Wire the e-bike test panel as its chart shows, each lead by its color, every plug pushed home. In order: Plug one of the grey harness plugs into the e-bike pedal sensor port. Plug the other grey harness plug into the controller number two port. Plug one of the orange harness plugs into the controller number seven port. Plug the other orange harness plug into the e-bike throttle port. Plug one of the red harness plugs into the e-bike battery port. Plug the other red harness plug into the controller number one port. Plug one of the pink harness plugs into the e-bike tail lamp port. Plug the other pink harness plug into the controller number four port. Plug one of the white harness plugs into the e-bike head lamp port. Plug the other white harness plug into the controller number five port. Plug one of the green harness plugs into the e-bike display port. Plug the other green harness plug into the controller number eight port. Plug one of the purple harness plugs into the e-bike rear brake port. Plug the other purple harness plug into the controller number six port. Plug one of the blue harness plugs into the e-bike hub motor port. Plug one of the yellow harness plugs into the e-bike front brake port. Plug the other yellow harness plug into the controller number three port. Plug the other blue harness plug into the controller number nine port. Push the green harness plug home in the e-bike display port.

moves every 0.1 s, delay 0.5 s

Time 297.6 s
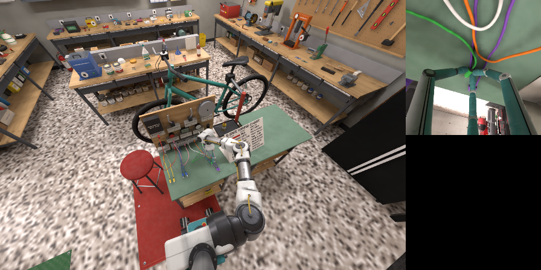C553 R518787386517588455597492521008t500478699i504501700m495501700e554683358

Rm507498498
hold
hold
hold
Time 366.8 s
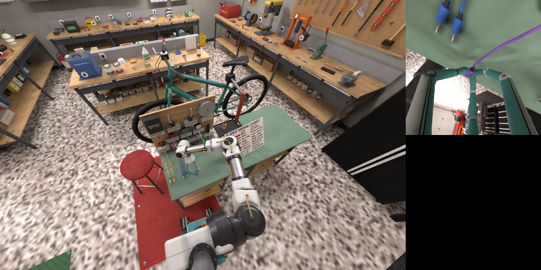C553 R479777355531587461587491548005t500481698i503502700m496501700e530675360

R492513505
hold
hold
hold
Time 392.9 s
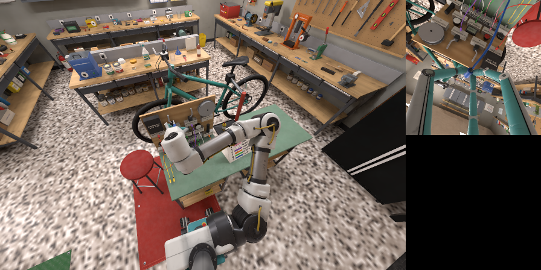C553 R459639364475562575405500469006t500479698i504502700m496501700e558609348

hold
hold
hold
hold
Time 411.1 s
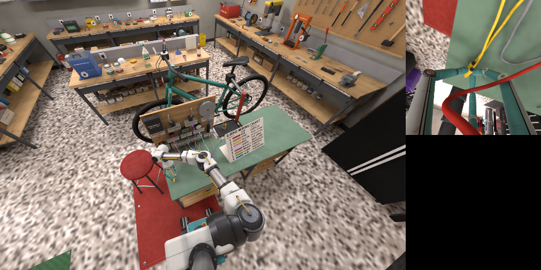C553 R438784346523588458594491534006t500480699i503501701m495500701e499692346

Rm510497497
Ri492496497m509497497
Rt500503500
Ri493496497m509498497
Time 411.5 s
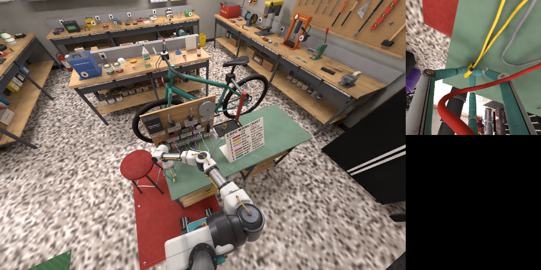C553 R438785346524588458593492535007t500479699i503501701m494501700e498692345

hold
Rt500503499
hold
Rt500504499i492496497m509497497
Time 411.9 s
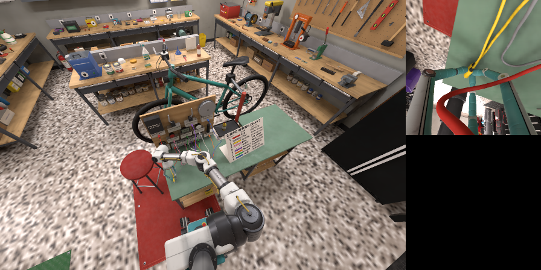C553 R438785347523588458593492535007t500479699i503501701m494501700e498692345

Rt500509498i485492494m516493494
R497503502t500516495i477487488m524489489
R497502502t500520493i472485485m529486485
R497500503
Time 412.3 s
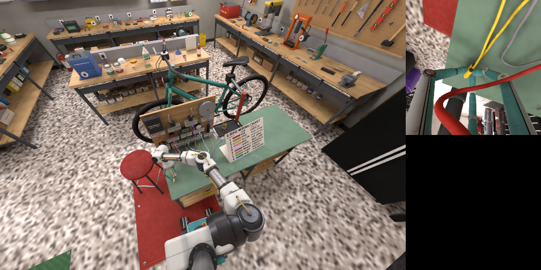C553 R438785347524588458593492535007t500479699i503501701m494501701e498692345

R496496502t500513496i478488489m523489489
R495491499t500512497i480488490m522490490
R490487492
R485483484
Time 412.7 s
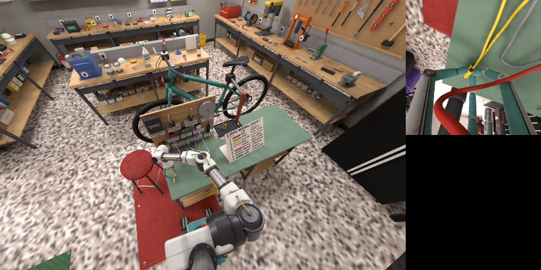C553 R438785346524588458593492535005t500481698i502501701m495501700e498692345

R485476478e513483513
R488470475
R496461475
R503453475
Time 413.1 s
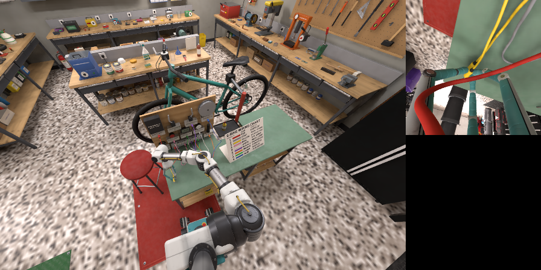C553 R437782345524588458593491535005t500481699i502501701m495501700e499691346

R507446478499497502500
R508441482499492505500t500514496i477487488m524488489
R507435490500482510500t500516495i475486486m526487487e527462518
R505428498501471516500t500518494i472485485m528486486e528456517
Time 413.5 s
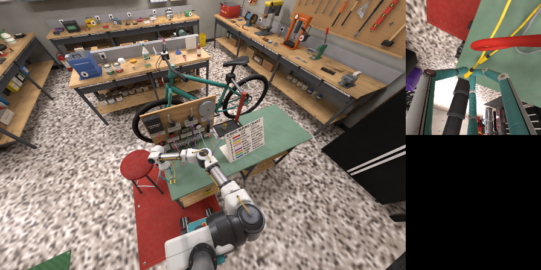C553 R434771337524588458593491535005t500481699i502501701m495501700e501686349

R504423503503463519500e525445515
R504422506503459520500e524438512
R504421507504457518500t500516495i475486486m526487487
R504421507505456517500t500517495i474485486m527487487
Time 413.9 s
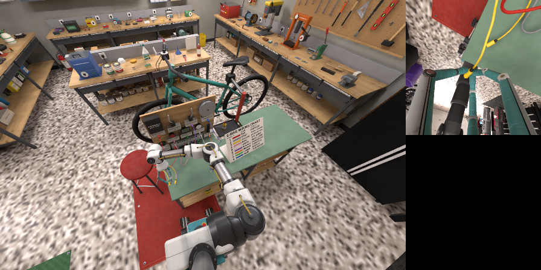C553 R437751330522589461590497543005t500481699i502501701m495500700e510677355

R503421507506456515500t500512497i479488490m522490490e519440500
R503421507507456514500e518438497
R503422508508455512500e519429492
R504424509509453511500e520433489
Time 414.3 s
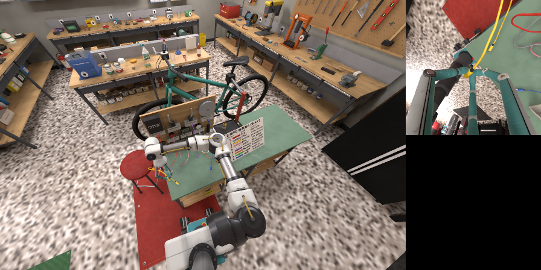C553 R439721332515596476555513582005t500481698i502501701m495501700e517658360

R505434519510450509500e524440488
R508450531512446508500e528461492
R510477546514445506500t500514496i478488489m523489490
R512503559515447504500t500515495i476486487m525488488
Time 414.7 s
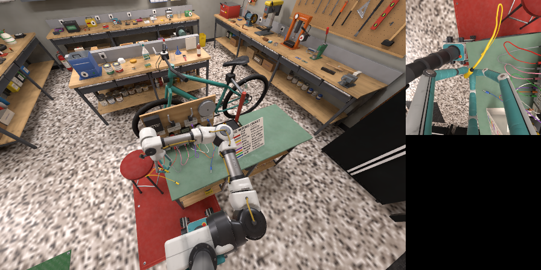C553 R440697335508599489511511599005t500480699i503501701m495501700e522640359

R512523567515450501500i477487487m524488488
R512533570515452500500t500513496i479488489m522490490
R510538569516454498500t500514496i477487488m524489489e537525506
R509540567517455496500t500516495i475486486m526487487
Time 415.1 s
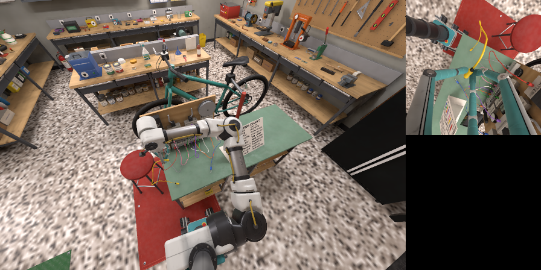C553 R443679348498600507445493583005t500481699i503501701m495501700e530627358

R506543563518456495500t500518494i472485485m528486485
R502547560519457493500e528530502
R497551556519459492500e525531501
R494552552519461491500
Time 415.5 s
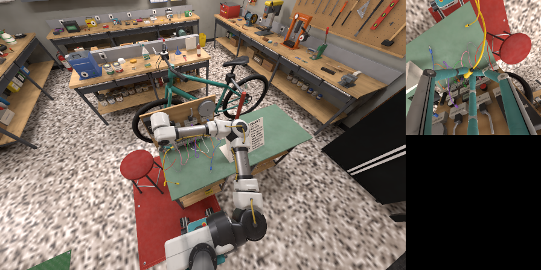C553 R446687369490598519412482545005t500481698i503501701m495501700e541638361

R491547547517466492500
R489538541514473493500
R488527537510483495500
R487519533
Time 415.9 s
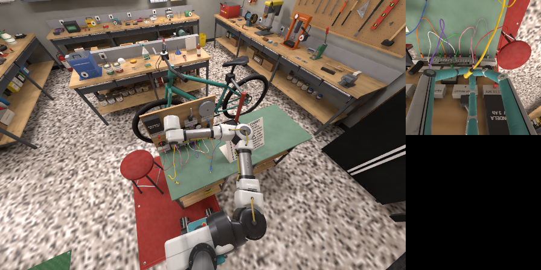C553 R447702391484593533401485492005t500481698i502501701m495501700e547649362

R486512530t500516495i475485486m526487487
R488508525t500512497i480488490m521490490
R491505517
hold
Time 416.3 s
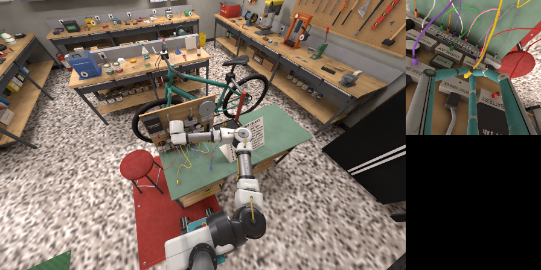C553 R444714406479588542409498458005t500481698i502501701m495501700e548656362

R497502504
hold
hold
hold
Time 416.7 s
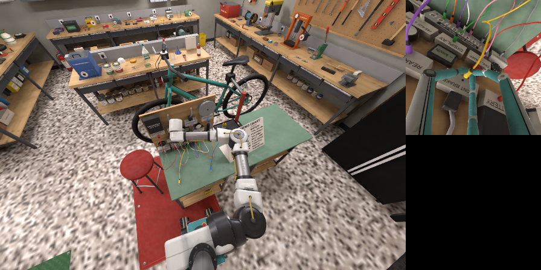C553 R441717414478588543410500456005t500480699i503501701m495501700e543658362

hold
hold
hold
hold
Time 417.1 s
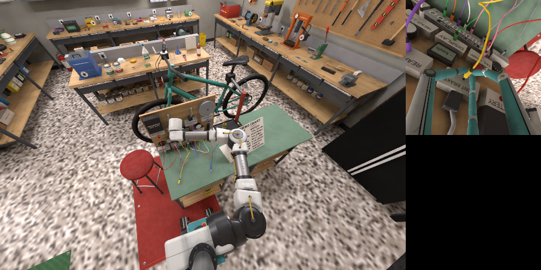C553 R441717415478587544410499456005t500480699i503501701m495501700e543658362

hold
hold
hold
hold
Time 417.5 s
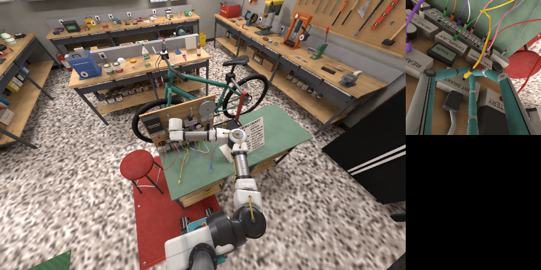C553 R441717415478587544410499456005t500480699i503501701m495501700e543658362

hold
hold
hold
hold
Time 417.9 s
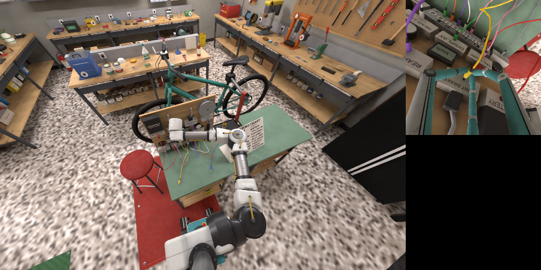C553 R441717415478587544410499456005t500480699i503501701m495501700e543658362

hold
hold
R496503506498499499500t500515496i477487488m524489489
R494503509496498498500t500516495i475486487m526488488
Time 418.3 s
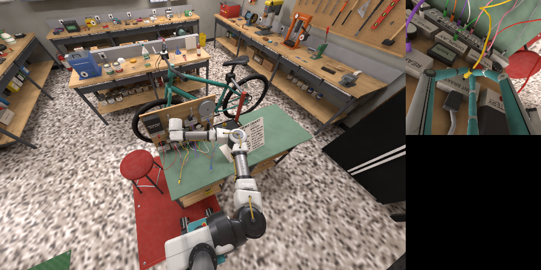C553 R441717415478587544410499456005t500480699i503501701m495501700e543658362

R493503511m526487487
R493502509498499498500t500516495i475486486
R494502508
R495501508e505492500
R495501509
R495501509t500519494i471484484m529486485
R496503508t500521493i468483482m531484483
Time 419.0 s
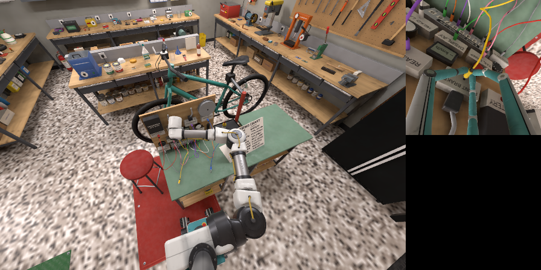C553 R440718417479589540411499455005t500481699i502501701m495500700e539658362

Rt500523492i465481480m533482481
R497502505
R497501504t500523492
hold
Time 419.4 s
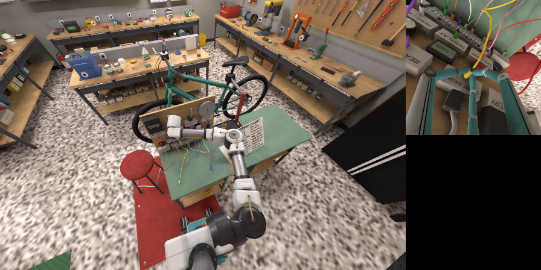C553 R439720419480589540411500455005t500481698i503501701m496501700e537659363

hold
hold
hold
R497501504t500525490i462479476m536481478
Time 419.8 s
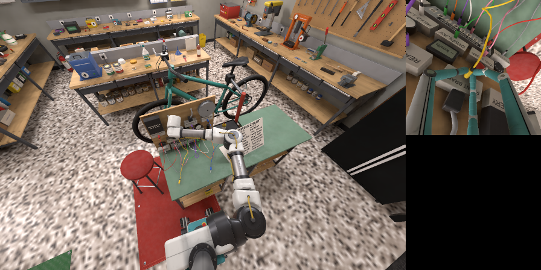C553 R439720419480589540411500455004t500481698i503501701m497501700e537659363

R496500504t500527489i460478474m538479476
R496500505t500528490m539479476
R495500507t500527490
R495500509
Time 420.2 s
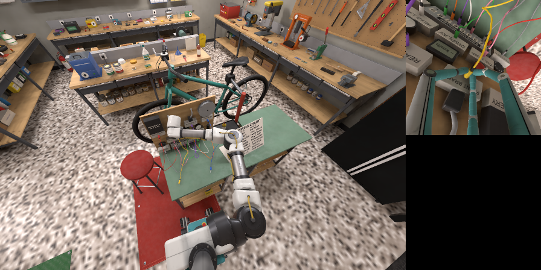C553 R439720419480589540411500455004t500481698i503501701m497501700e537659363

R495500511i459477474
R494501512
R494501513
R494501512
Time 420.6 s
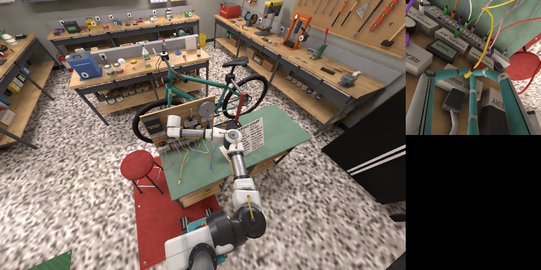C553 R438720419480589540411500455003t500482697i503501701m497501700e536659363

hold
hold
R495501508
R496501506
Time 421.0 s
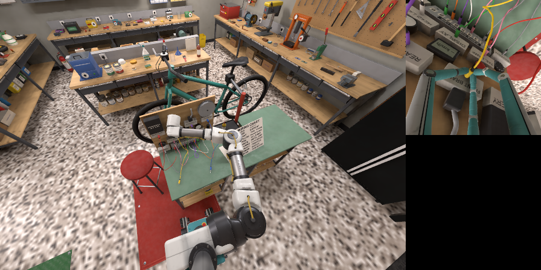C553 R438720421480590540411500455003t500482697i504501701m498501700e535659363

R496501504
hold
R496501504
hold
hold
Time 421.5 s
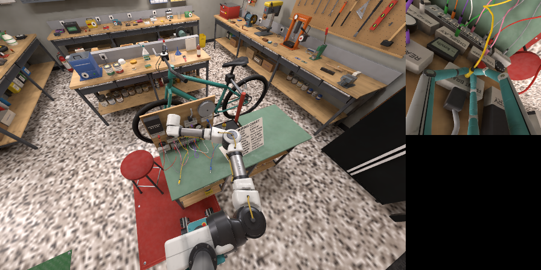C553 R437720422480590540411500455003t500482697i505501701m498501700e534659363

Rt500489500i501502498m496502500
Rt500490500
Rt500489500
Rt500496500m495503500
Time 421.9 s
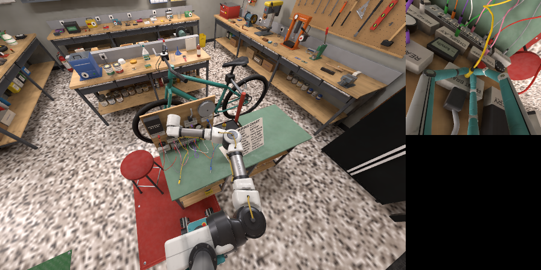C553 R438720421480589540411500455004t500482697i504501701m498501700e535659363

Rt500502500m491504501
Rt500504500m488505501
R497501503t500504501m486505503
R497501503499500500500t500502500m484505504
Rt500501500m485504505
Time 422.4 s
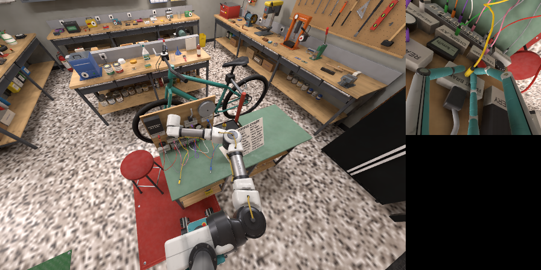C553 R438720421480589540411500455014t500470697i508503700m498502699e536659362

Rm486502505
hold
Rm488500503
Rm489499502
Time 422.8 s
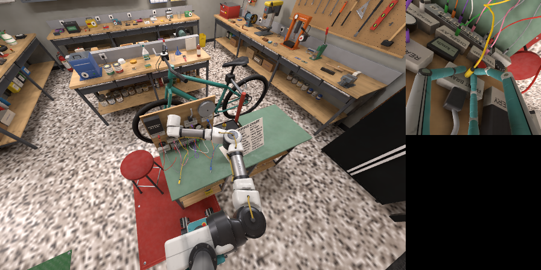C553 R438720421479589540411500454013t500475697i507504700m495504699e536659363

Rm490499501
R497498503
R498493499
R501487490
R507483479m492500501
R512484467497506502500t500499500e534483499
R517489458491517505500t500498501
